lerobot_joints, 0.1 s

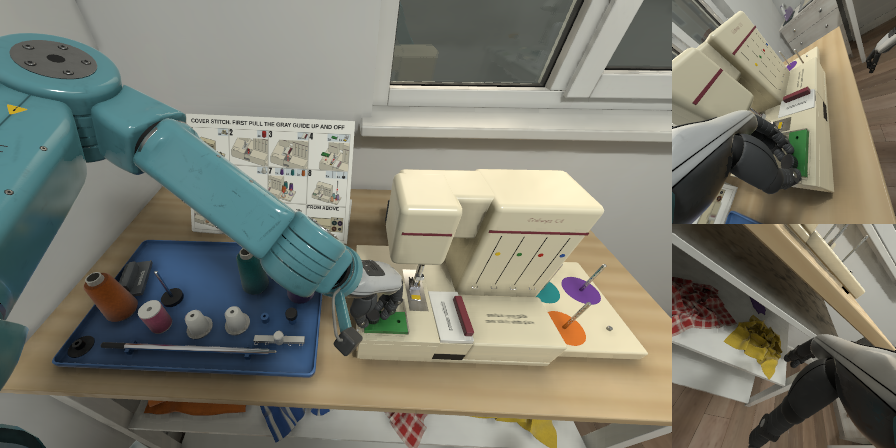R joints -23 38 1 114 20 -43 20, 341 -361 678, 0 0 -100, 100 0 0, 96, tips 15 -12 123, 21 106 124, 4 106 125. L joints 117 34 -122 133 45 -53 84, 410 69 915, -2 0 -100, -83 55 1, 21, tips 15 -29 124, 24 -65 125, 6 -66 125. Torso joints 271. Base. Head 22 42. Camera 160 32 1333, 69 28 -67, 38 -93 0
{"right_j1.pos": -23.3, "right_j2.pos": 37.7, "right_j3.pos": 1.2, "right_j4.pos": 114.3, "right_j5.pos": 20.3, "right_j6.pos": -42.9, "right_j7.pos": 20.3, "right_grip.pos": 100, "right_thumb_x.pos": 15.0, "right_thumb_y.pos": -12.0, "right_thumb_z.pos": 123.1, "right_index_x.pos": 21.2, "right_index_y.pos": 105.6, "right_index_z.pos": 124.2, "right_middle_x.pos": 4.0, "right_middle_y.pos": 106.3, "right_middle_z.pos": 125.3, "left_j1.pos": 116.5, "left_j2.pos": 34.2, "left_j3.pos": -122.1, "left_j4.pos": 133.2, "left_j5.pos": 45.1, "left_j6.pos": -52.9, "left_j7.pos": 84.3, "left_grip.pos": 22, "left_thumb_x.pos": 15.4, "left_thumb_y.pos": -29.3, "left_thumb_z.pos": 124.4, "left_index_x.pos": 23.8, "left_index_y.pos": -65.3, "left_index_z.pos": 124.9, "left_middle_x.pos": 6.1, "left_middle_y.pos": -65.7, "left_middle_z.pos": 125.1, "t1.pos": 271.3, "forward.pos": 0.0, "left.pos": 0.0, "turn_left.pos": 0.0, "pan.pos": 22.1, "tilt.pos": 41.8}

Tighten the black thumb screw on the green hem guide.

{"right_j1.pos": -23.2, "right_j2.pos": 37.7, "right_j3.pos": 1.1, "right_j4.pos": 114.1, "right_j5.pos": 20.3, "right_j6.pos": -42.8, "right_j7.pos": 20.3, "right_grip.pos": 100, "right_thumb_x.pos": 15.0, "right_thumb_y.pos": -12.0, "right_thumb_z.pos": 123.1, "right_index_x.pos": 21.2, "right_index_y.pos": 105.6, "right_index_z.pos": 124.3, "right_middle_x.pos": 4.0, "right_middle_y.pos": 106.3, "right_middle_z.pos": 125.3, "left_j1.pos": 112.3, "left_j2.pos": 26.0, "left_j3.pos": -116.4, "left_j4.pos": 133.8, "left_j5.pos": 47.1, "left_j6.pos": -76.8, "left_j7.pos": 111.0, "left_grip.pos": 22, "left_thumb_x.pos": 15.4, "left_thumb_y.pos": -28.4, "left_thumb_z.pos": 124.4, "left_index_x.pos": 23.8, "left_index_y.pos": -65.0, "left_index_z.pos": 124.9, "left_middle_x.pos": 6.1, "left_middle_y.pos": -65.1, "left_middle_z.pos": 125.1, "t1.pos": 271.7, "forward.pos": -0.1, "left.pos": 0.0, "turn_left.pos": 0.0, "pan.pos": 22.1, "tilt.pos": 41.8}
